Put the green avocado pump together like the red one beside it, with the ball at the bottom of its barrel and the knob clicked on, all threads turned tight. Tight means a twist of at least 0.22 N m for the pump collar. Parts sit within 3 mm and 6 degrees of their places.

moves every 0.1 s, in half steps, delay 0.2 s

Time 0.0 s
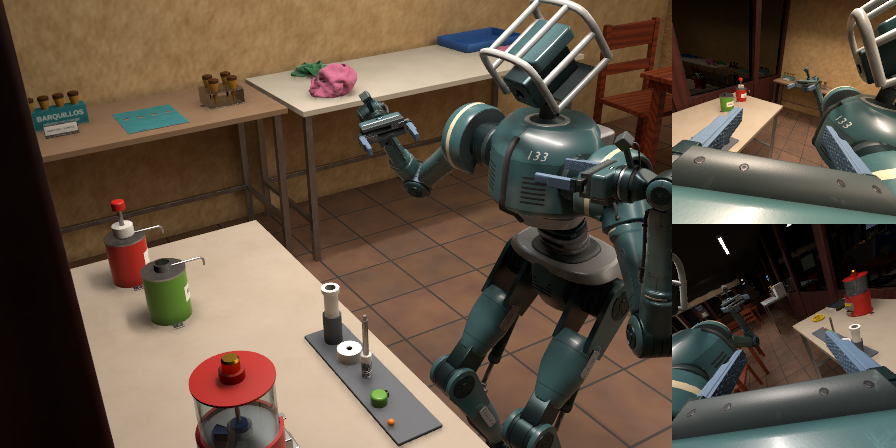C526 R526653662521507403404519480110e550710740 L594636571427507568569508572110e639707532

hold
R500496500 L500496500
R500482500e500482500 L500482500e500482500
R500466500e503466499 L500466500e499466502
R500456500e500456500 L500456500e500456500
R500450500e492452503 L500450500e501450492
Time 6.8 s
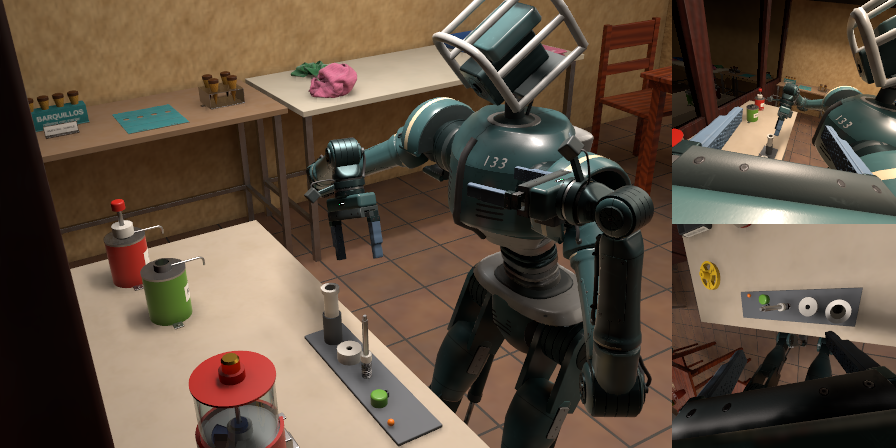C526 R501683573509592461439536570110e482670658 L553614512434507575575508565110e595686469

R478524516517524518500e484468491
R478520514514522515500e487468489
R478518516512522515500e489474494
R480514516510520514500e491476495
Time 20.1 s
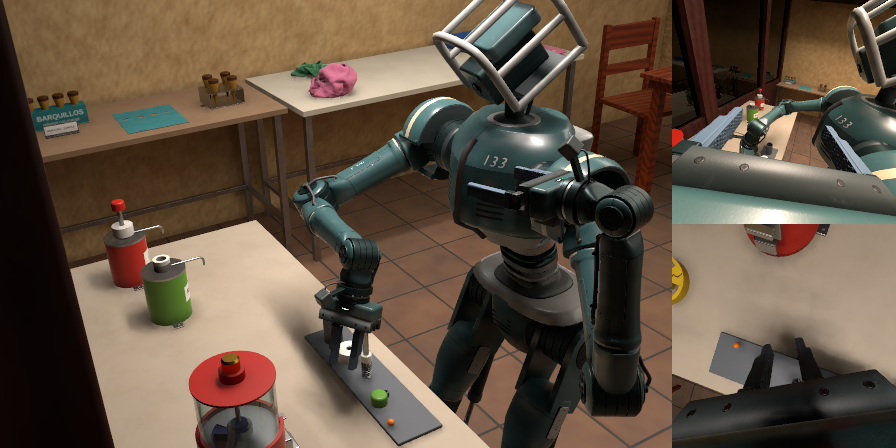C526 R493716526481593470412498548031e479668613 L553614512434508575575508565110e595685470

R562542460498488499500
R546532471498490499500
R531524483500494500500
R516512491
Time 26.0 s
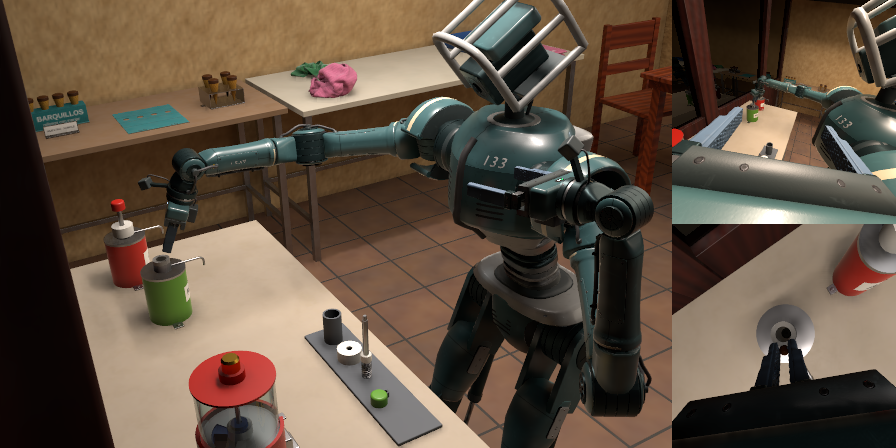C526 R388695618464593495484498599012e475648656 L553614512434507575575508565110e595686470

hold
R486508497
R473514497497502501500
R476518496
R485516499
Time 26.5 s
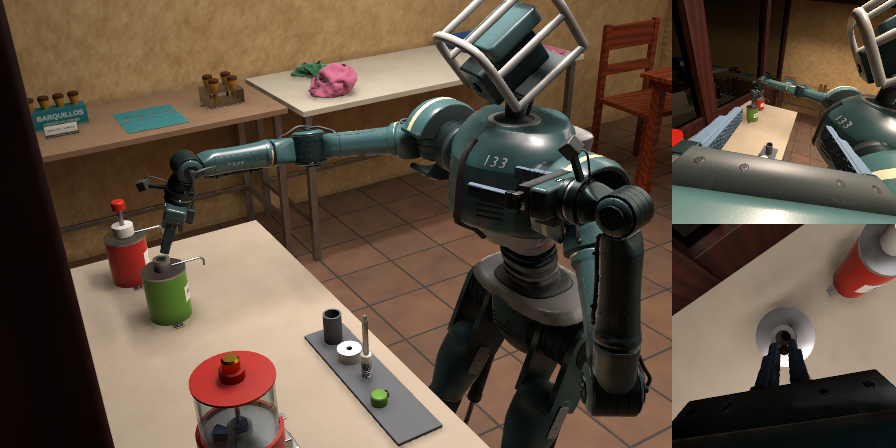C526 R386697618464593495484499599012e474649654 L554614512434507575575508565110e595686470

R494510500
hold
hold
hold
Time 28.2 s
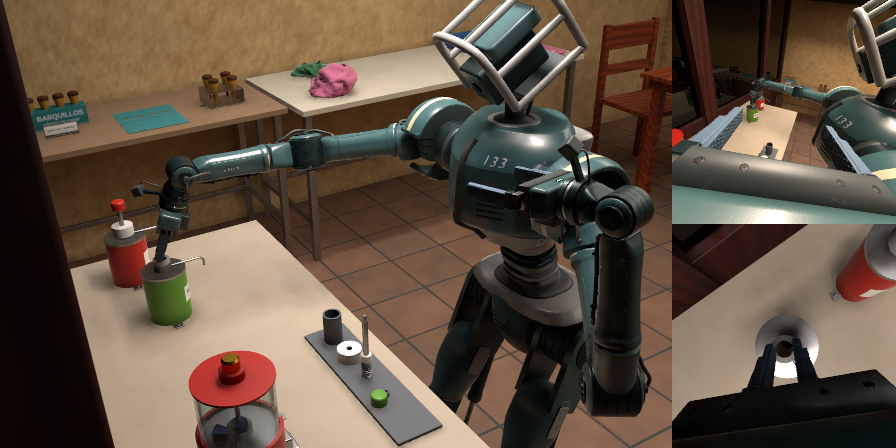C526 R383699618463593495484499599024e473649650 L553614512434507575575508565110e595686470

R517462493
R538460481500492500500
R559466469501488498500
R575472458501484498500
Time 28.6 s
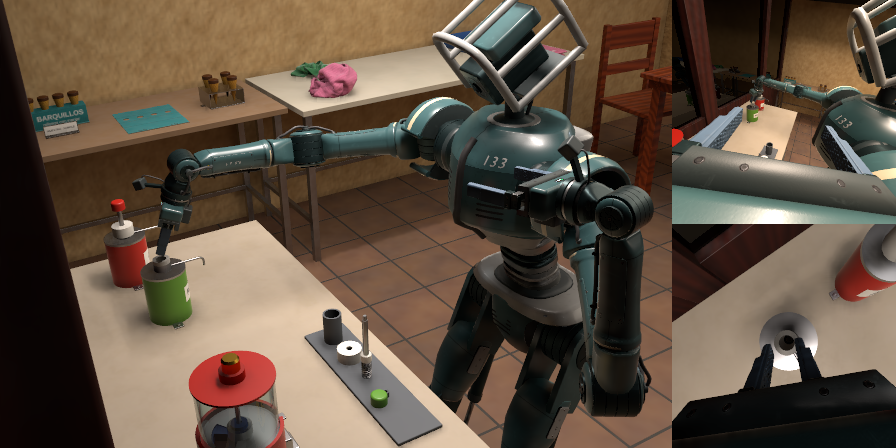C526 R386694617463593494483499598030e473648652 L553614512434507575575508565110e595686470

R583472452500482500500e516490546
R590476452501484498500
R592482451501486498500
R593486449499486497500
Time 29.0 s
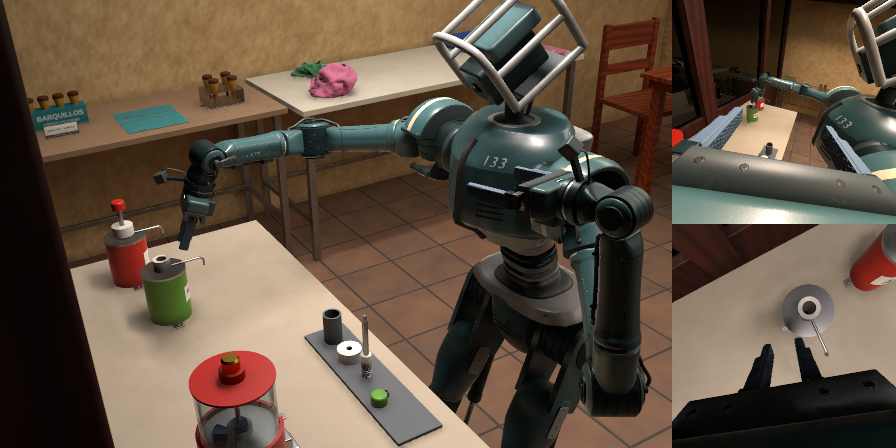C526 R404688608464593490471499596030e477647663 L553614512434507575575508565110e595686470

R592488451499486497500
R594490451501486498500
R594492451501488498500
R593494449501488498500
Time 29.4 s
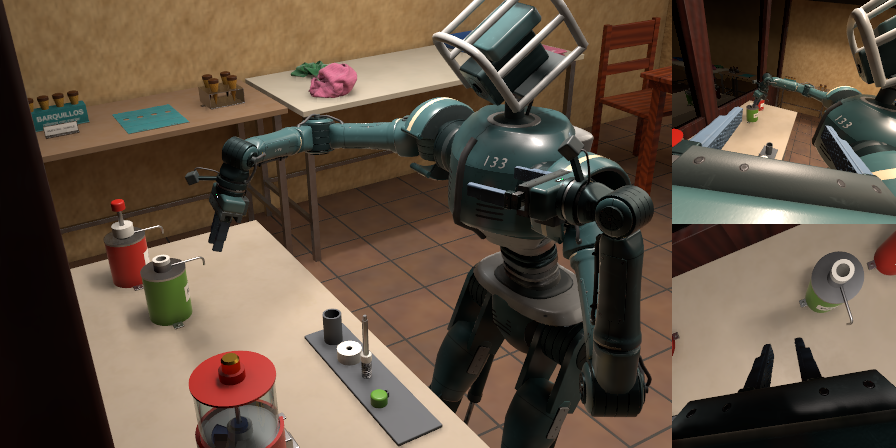C526 R424684597466593487461499592030e480646668 L553614512434507575575508565110e595686469

R593494449501488498500
R594496451501488498500
R594498451501488498500
R593502449501488498500
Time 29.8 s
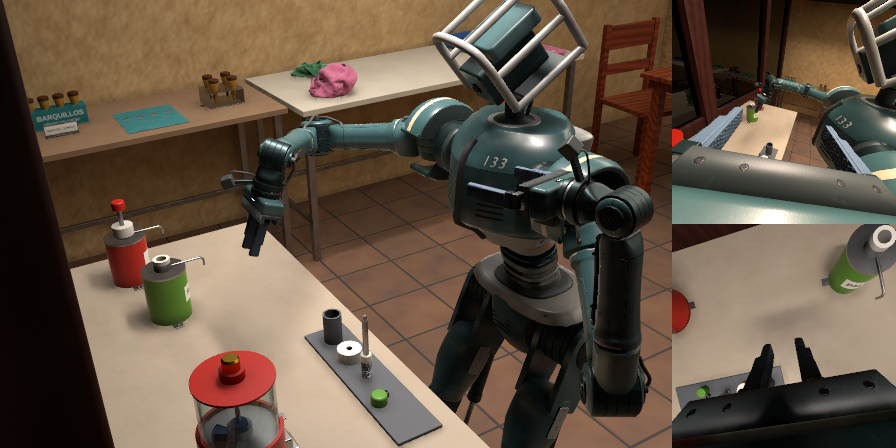C526 R445683586468593484453499588030e479646667 L553614512434507575575508565110e595686469

R590506450501488498500e483502463
R590510450501486498500
R590514450501486498500
R589520447500486500500
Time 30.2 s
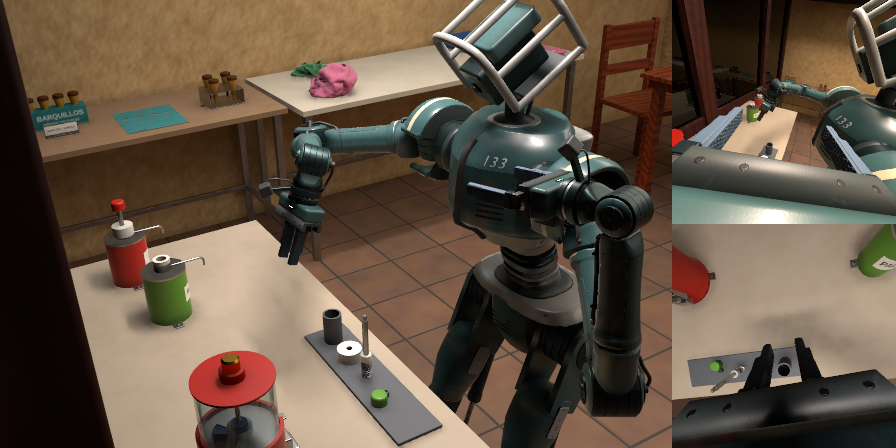C526 R466683575470594482444499583030e476647660 L553614512434507575575508565110e595685469

R589524447500484500500
R587530447501484498500
R583536447501484498500
R575538451501484498500
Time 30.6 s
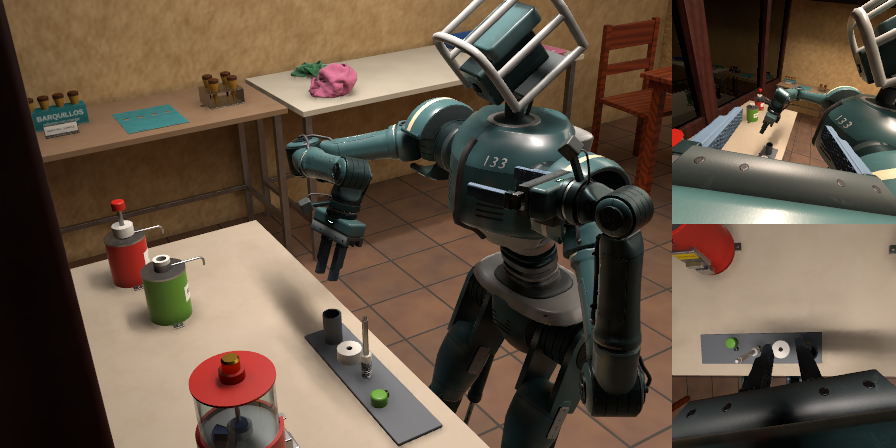C526 R486688564473594479435498576030e472651645 L553614512434508575575508565110e595686470

R567538457501486498500
R549532466500490500500
R533522477500492500500
R516512489
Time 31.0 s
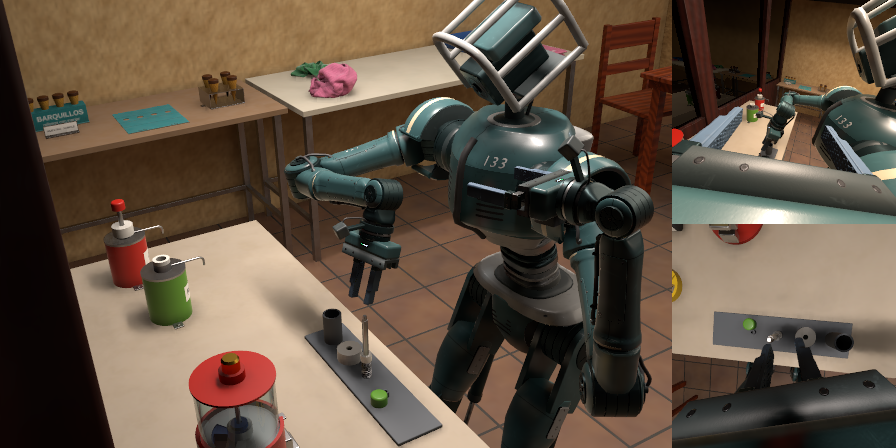C526 R502696554476594476427499568030e473657629 L553614512434508575575508565110e595685469

hold
hold
hold
hold
hold
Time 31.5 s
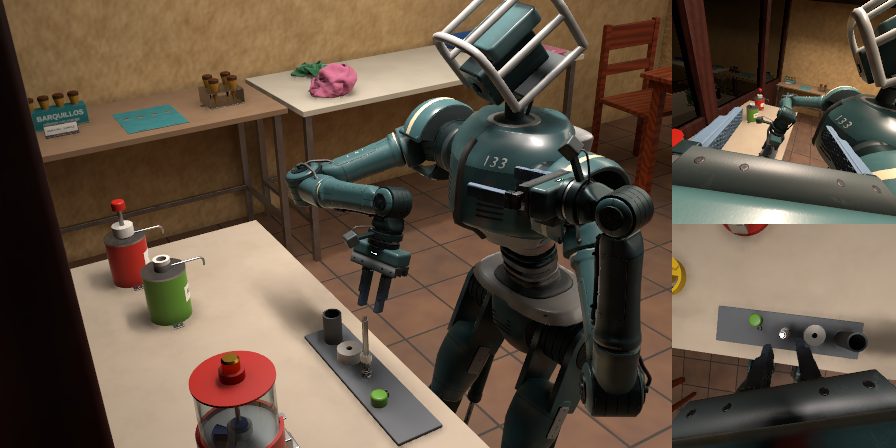C526 R505698552477594476425499567030e473659624 L553614512434507575575508565110e595685470

R495518496
R489538490
R487542487498500499500
R489538488
R491536491
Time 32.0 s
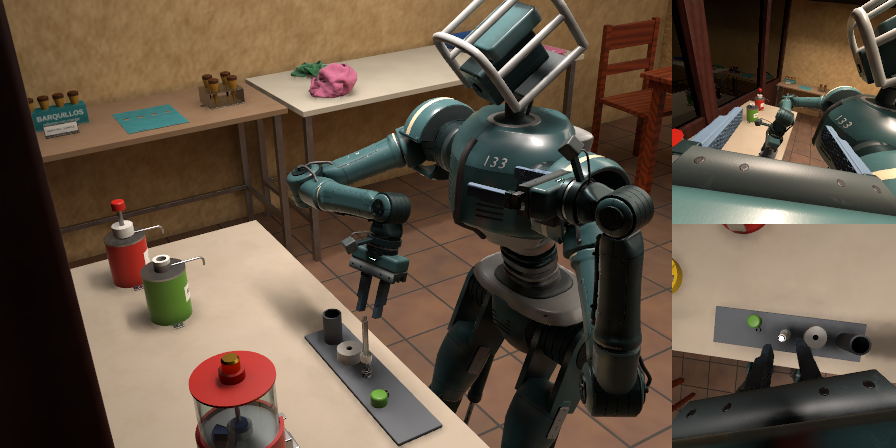C526 R504702551477594476425499567030e474661625 L553614512434507575575508565110e595686470

R494530492
R496516494
R499504497
hold
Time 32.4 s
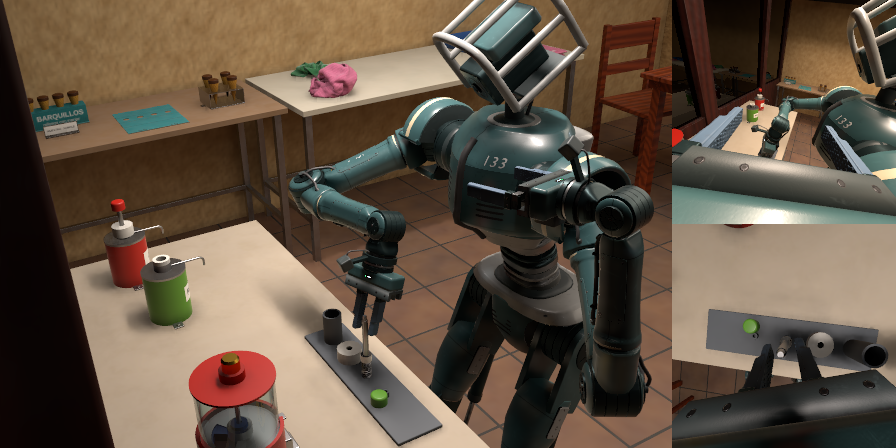C526 R502710548477594475425499567030e475665626 L553614512434507575575508565110e595686470

R500500500500500500476
hold
hold
hold
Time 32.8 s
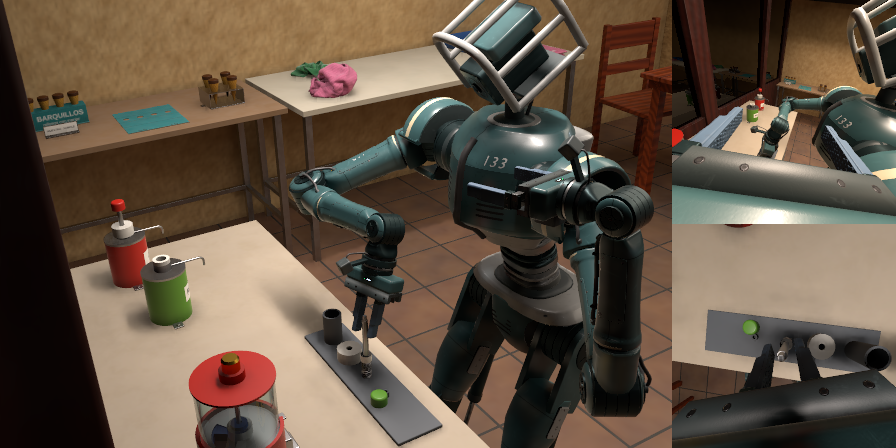C526 R502711548477594475425499566024e475665626 L553614512434507575575508565110e595686470

hold
hold
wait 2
R500476500e493482496
R499452502
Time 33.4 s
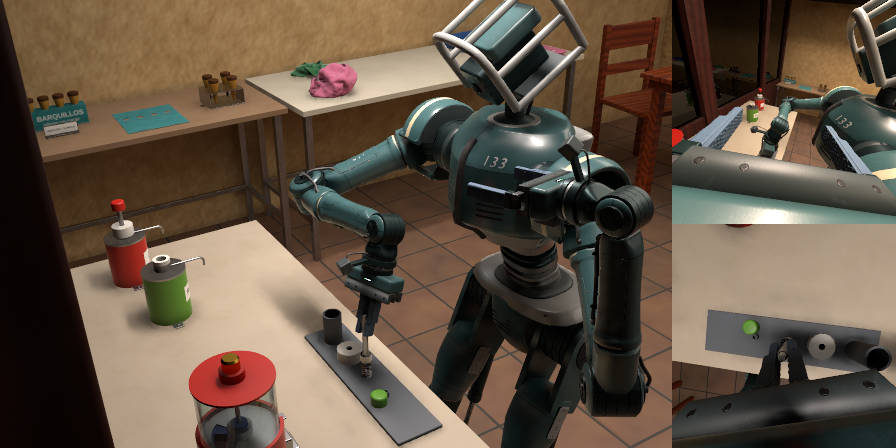C526 R502711548477594475425499566011e475665626 L553614512434507575575508565110e595686470

R497436503
R491434508500502500500
R470442520500508500500
R449452532500512500500
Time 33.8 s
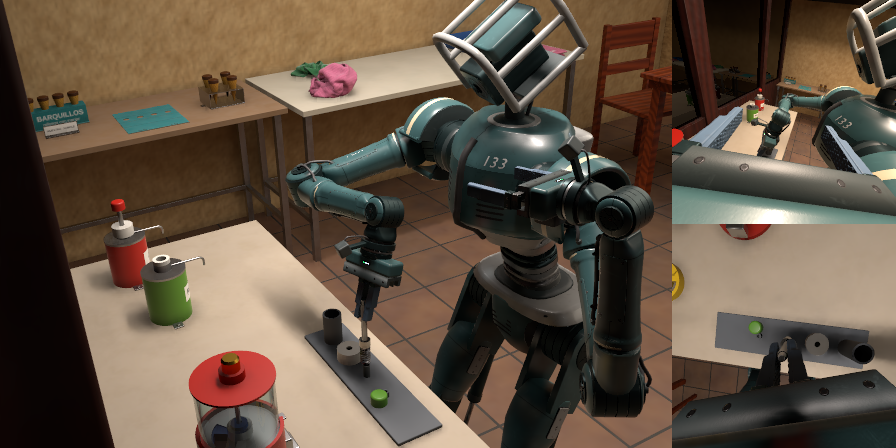C526 R501700548477594475425500567011e474660625 L553614512434507575575508565110e595686469

R431458542500514500500
R423462548500516500500
R420462551500518500500
R420464551502518501500
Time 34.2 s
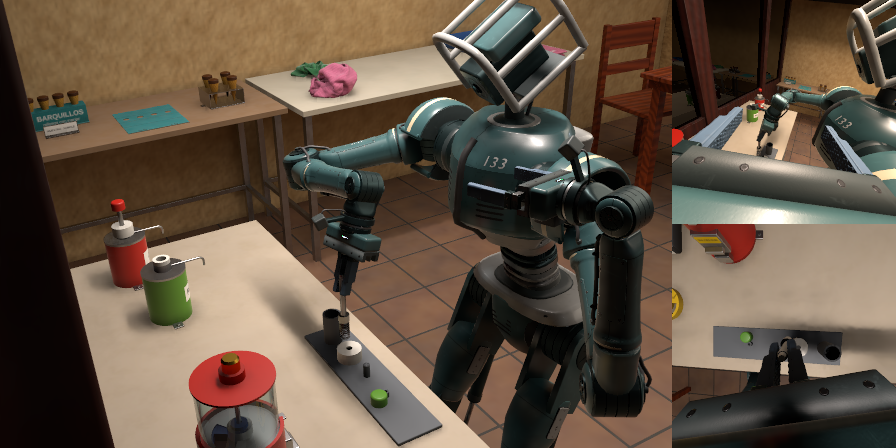C526 R489690556475594477432500573011e472654633 L553614512434507575575508565110e595686469

R420466551502516501500
R420468551499516502500
R418470555499516502500
R418472555500516500500
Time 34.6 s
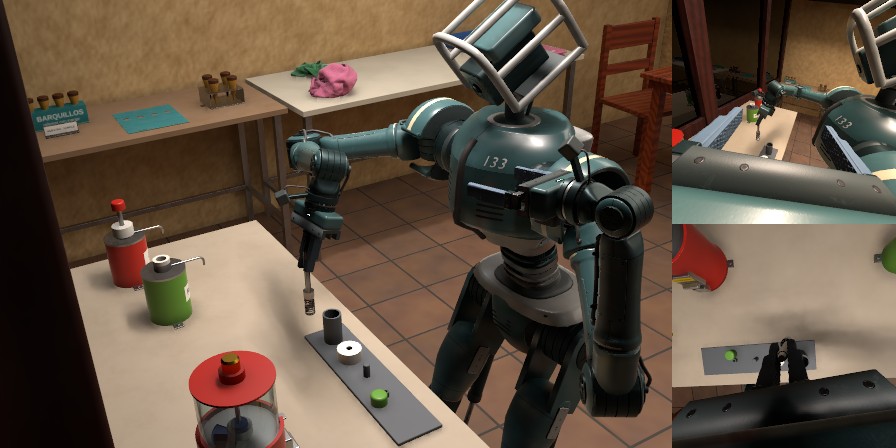C526 R471682567472594481442499582011e472649648 L553614512434507575575508565110e595686469

R418474555500516500500
R418478555500516500500
R418480555500516500500e512482534
R418482555500514500500
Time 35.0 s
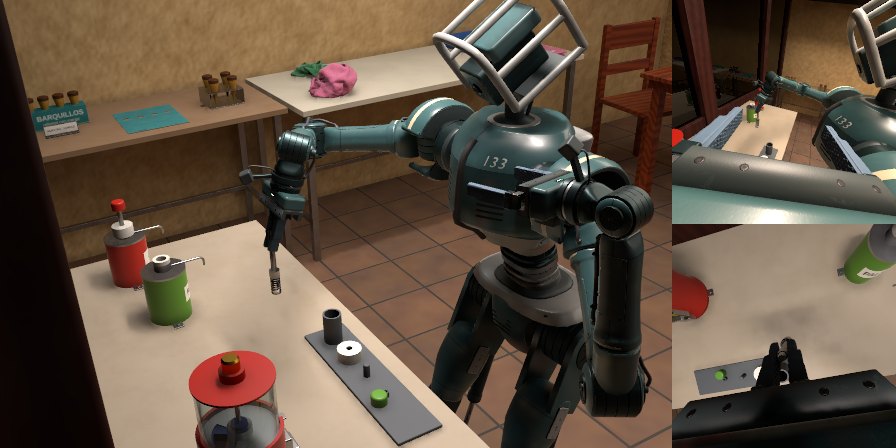C526 R453676579470594485453499588011e475645659 L553614512434507575575508565110e595686469

R418484555499514502500
R418486557499516502500
R416488556500516500500
R415490554502516501500
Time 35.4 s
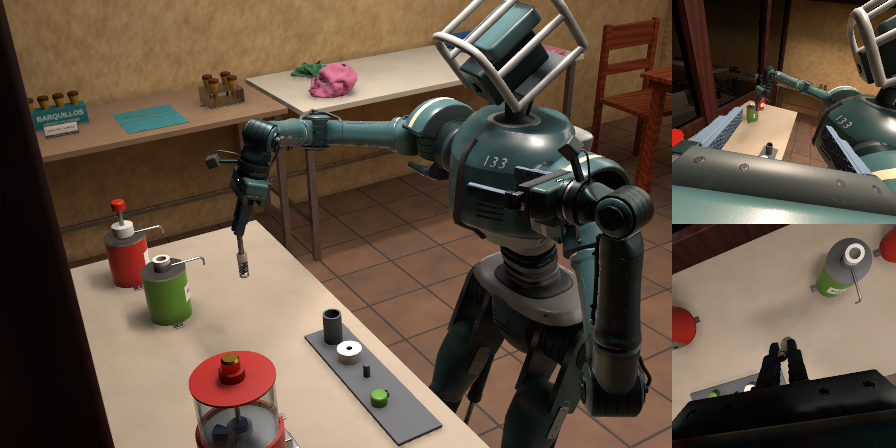C526 R434672592468594488463500593011e478642665 L553614512434507575575508565110e595686470

R415492552501518503500
R416494550499518502500
R414496549500518500500
R414498549502518501500
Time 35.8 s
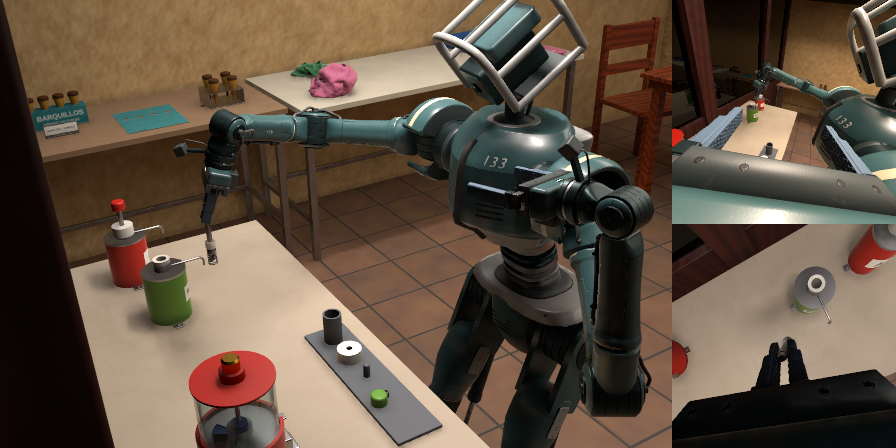C526 R415670604467594493476499597011e477641665 L553614512434507575575508565110e595686470

R419500547501518503500
R428500539499516502500
R446500528499512502500
R465498518501508503500
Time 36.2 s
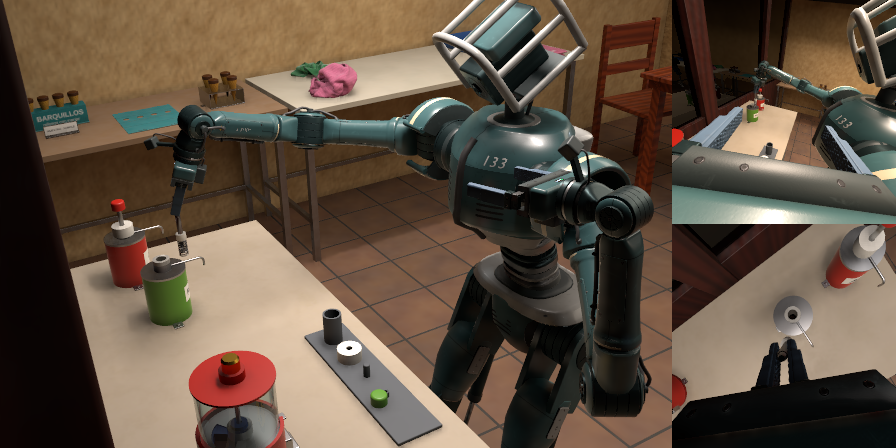C526 R396670615467594497489499599011e475639659 L553614512434507575575508565110e595686470

R482498509
R495498503500502500500
hold
hold
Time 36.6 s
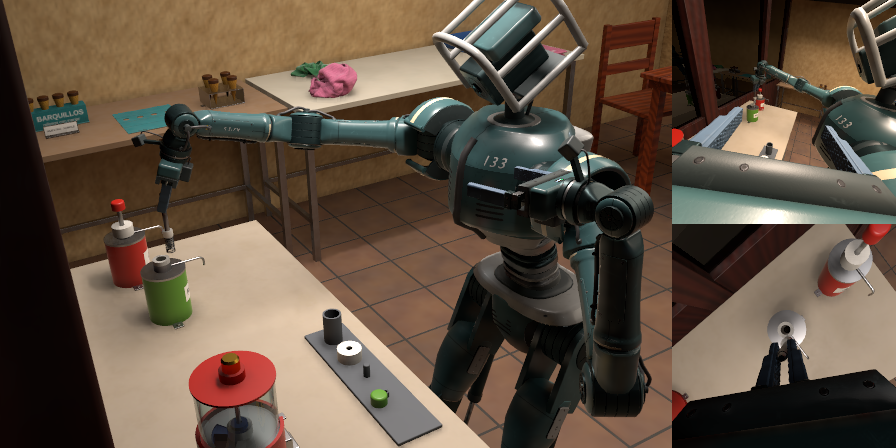C526 R390670619466594499494499600011e473637653 L553614512434507575575508565110e595686470

hold
R496504499501500511500
R496508499500500519500
R497510501499500523500
R499512502499500523500
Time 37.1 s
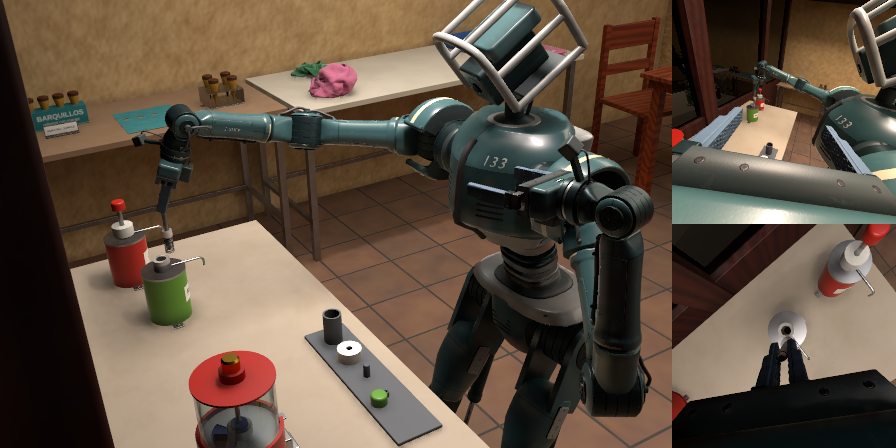C526 R389670618463593499495499600011e473638654 L553614512434507575575508565110e595686470

R502512501499500521500
R504512499498500518500
R504510499498500512500
R502508501501498504500
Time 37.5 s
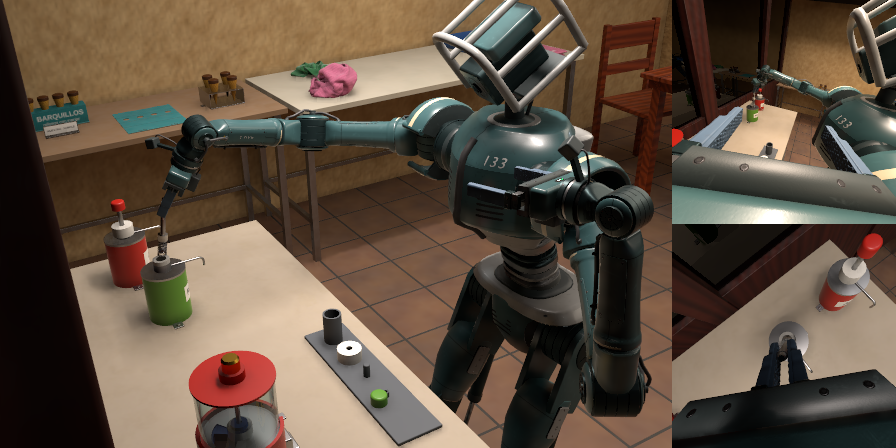C526 R389673618448585499495499600011e477642663 L553614512434507575575508565110e595686469

R501506503500486500500
R504504506500474500500
R506502508500468500500
R506502508500468500500
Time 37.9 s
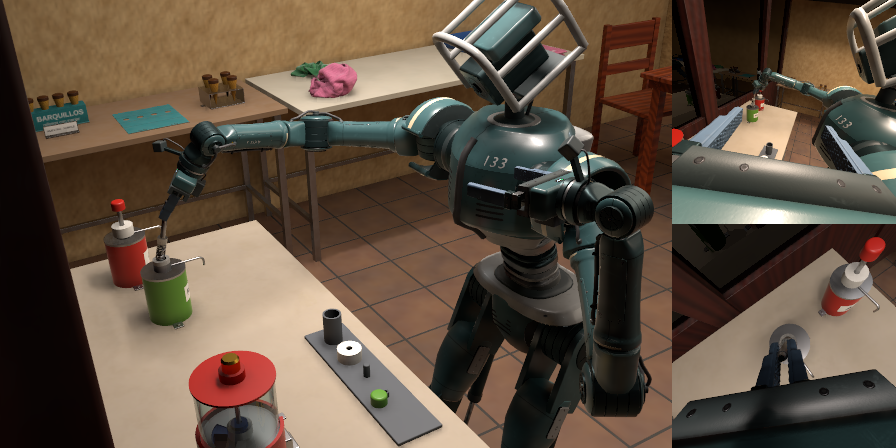C526 R390675618443582495490499600011e479644667 L553614512434507575575508565110e595686470

R502502507501468498500
R499502504503472492500
R488502498508482482500
R475502492513490475500
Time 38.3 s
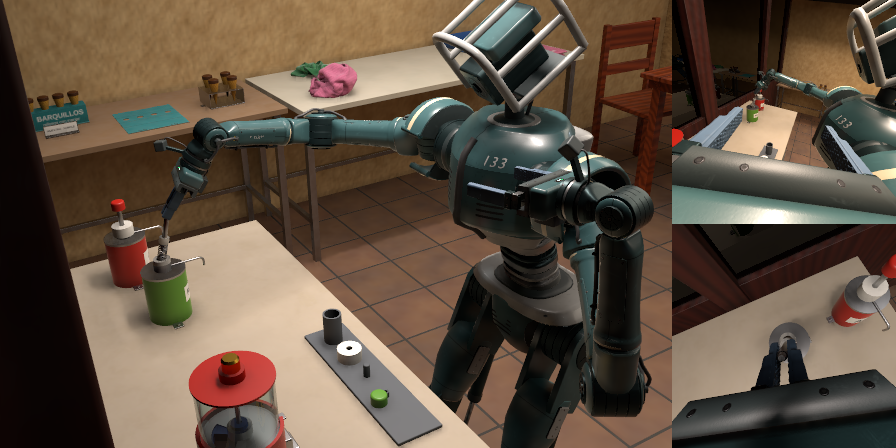C526 R391675620446582481466499594011e481644672 L553614512434507575575508565110e595686470

R472506489513496475500
R474510489509500478500
R482518492508502484500
R487524494505502491500
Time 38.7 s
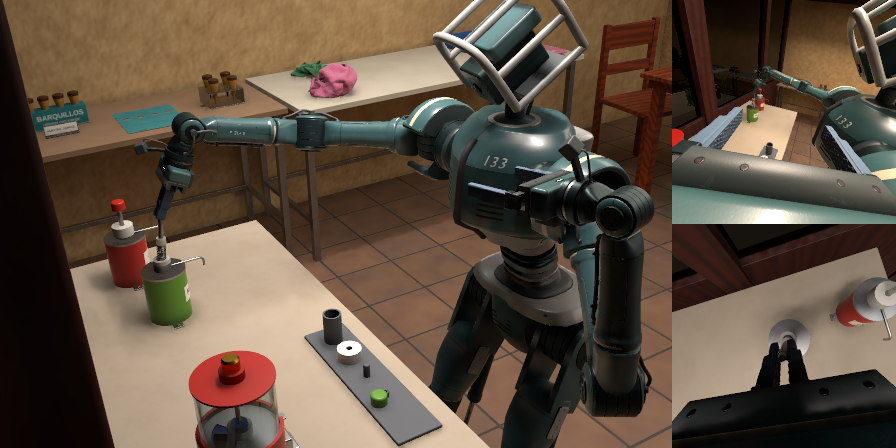C526 R386675619462591483457499590011e475641658 L554614512434507575575508565110e595686470

R492522497501500496500
hold
hold
hold
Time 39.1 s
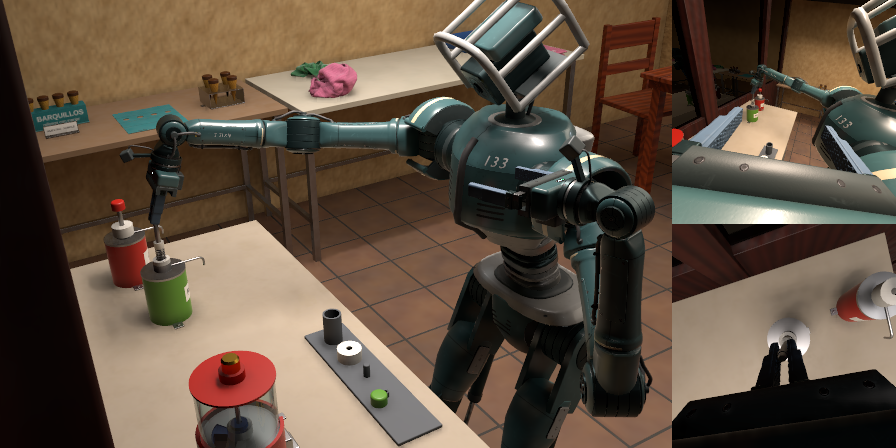C526 R384677618469594487457499590011e471638646 L554614512434507575575508565110e595686470

R496528499
R496546499
R496554499
R498556499
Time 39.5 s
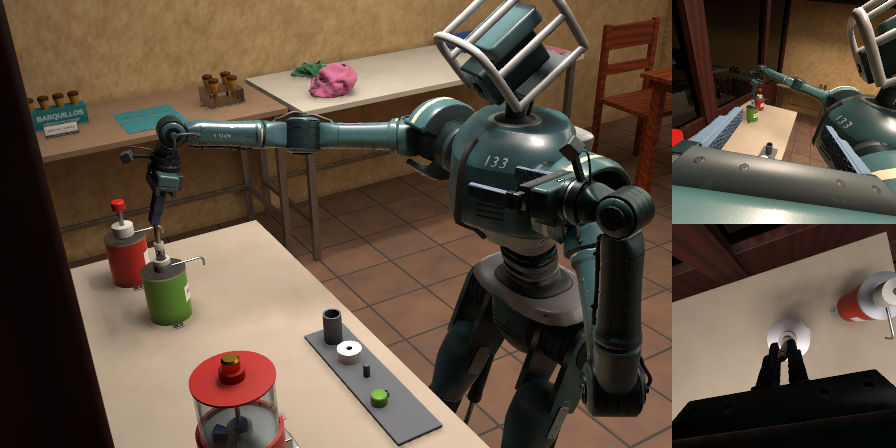C526 R384678618469594486457499590011e471638646 L554614512434507575575508565110e595686470

R498558499
R497558501
R497556501
R497552501
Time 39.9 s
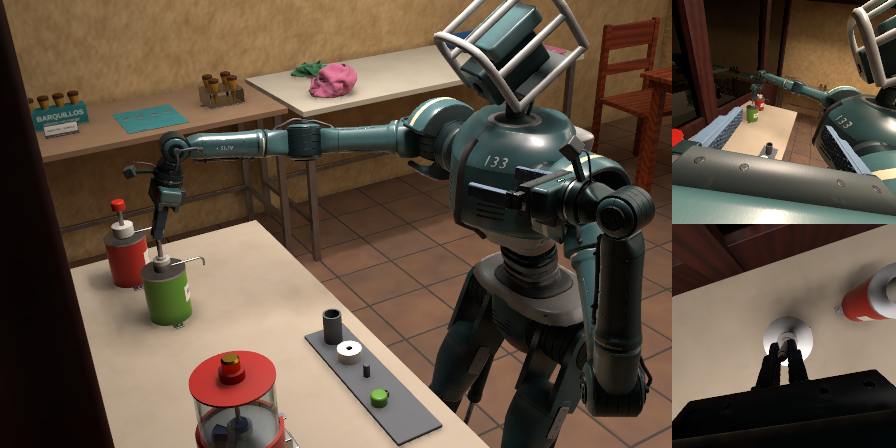C526 R384688618469594486457499590011e472643648 L554614512434507575575508565110e595686470

R498546499
R498536499
R498526499
hold
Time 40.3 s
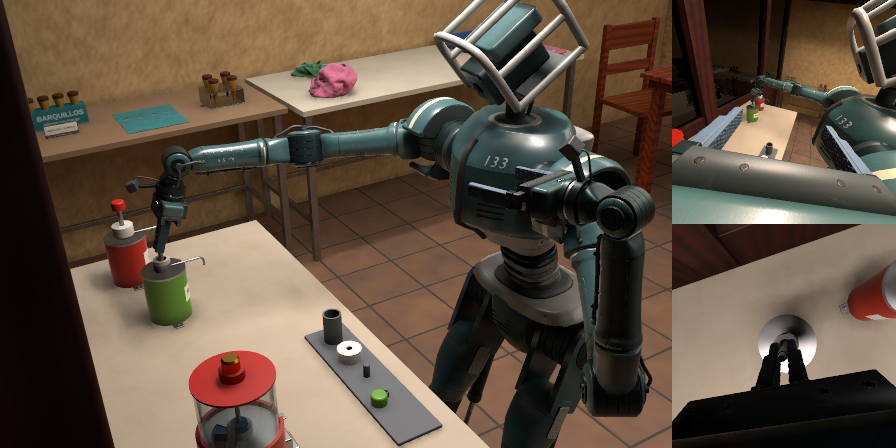C526 R384696618469594486457500590011e472647647 L554614512434507575575508565110e595686470

hold
R497512501
R497504501503500499517
R497502501
hold
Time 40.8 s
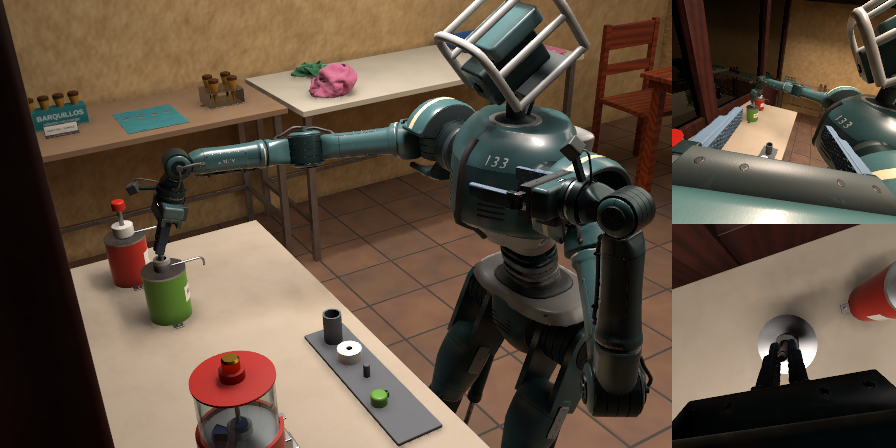C526 R383696618469594486457499590011e472647647 L554614512434507575575508565110e595686470

hold
hold
R500500500
hold
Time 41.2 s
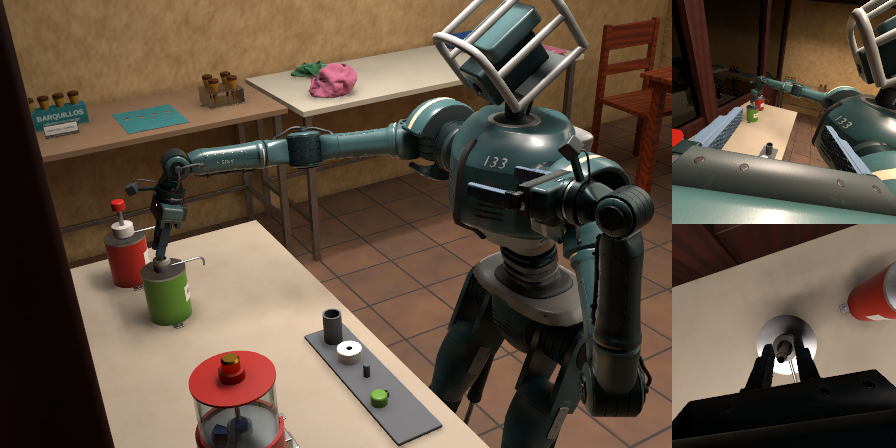C526 R383697618469594487457499590028e472647647 L554614512434507575575508565110e595685469

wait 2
R508476503
R520454503501498498540
R540454494501492496540
R559466480503486492537
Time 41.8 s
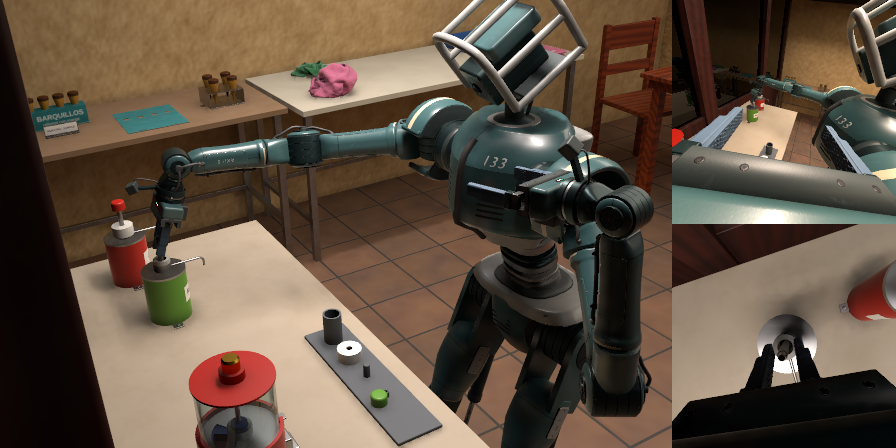C526 R384695618470594487457498590028e472646648 L553614512434508575575508565110e595685469

R577478465506478487500
R591488454509472484500
R599498451509472486500
R599506449509474486500
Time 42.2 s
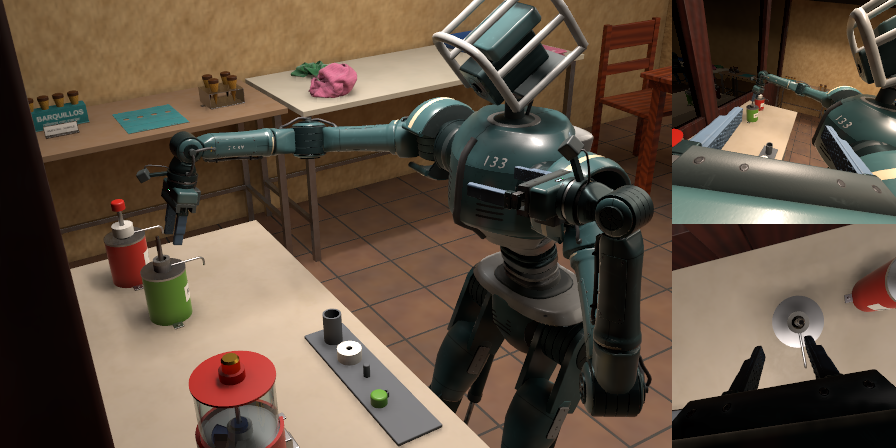C526 R397687614476596487448499585060e475644657 L553614512434507575575508565110e595686469

R595516447508478488500
R592522444508482490500
R590526444507484492500e501508498
R589530443506486494500e498508493
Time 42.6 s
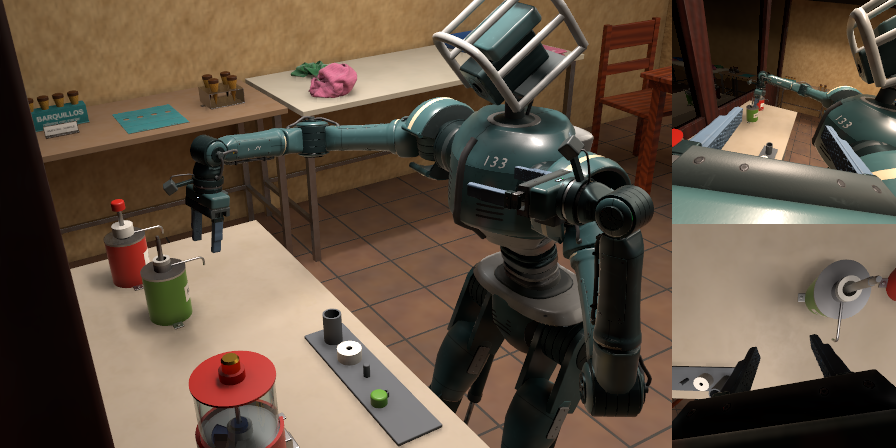C526 R418687603487599490432499573070e476646662 L553614512434507575575508565110e595686469

R586534444504488493500
R584536444504488495500
R582538443504490495500
R582540443504492495500
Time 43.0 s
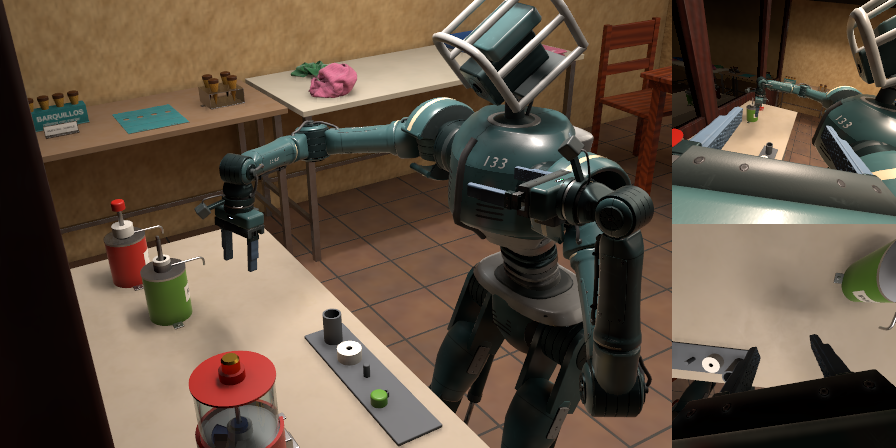C526 R438694591493600494425499566070e476648660 L553614512434507575575508565110e595686469

R583540446503492497500
R583542447503492497500
R584544450503492497500
R585548454503492497500
